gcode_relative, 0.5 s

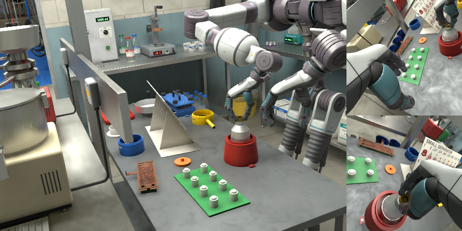R 506 181 197, 0 0 -100, 75 -66 0, 20, tips 17 37 152, 33 73 154, 9 81 155. L 569 540 304, 1 0 -100, -65 76 -1, 69, tips 21 -13 153, 34 -102 155, 9 -103 155. Base. Camera 1265 1348 716, -35 -88 -34, -91 40 -9

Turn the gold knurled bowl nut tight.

T1 G91 G1 X-0.2 Y0.9 Z-0.3 A-0.1 B0.0 C20.4 S5.9
T1 M100 (thumb) 0.6 -10.1 3.9
T1 M100 (index) 1.2 4.0 1.3
T1 M100 (middle) 0.0 4.8 2.5
T2 G91 G1 X0.0 Y0.0 Z0.0 A0.0 B0.0 C0.0 S69.7
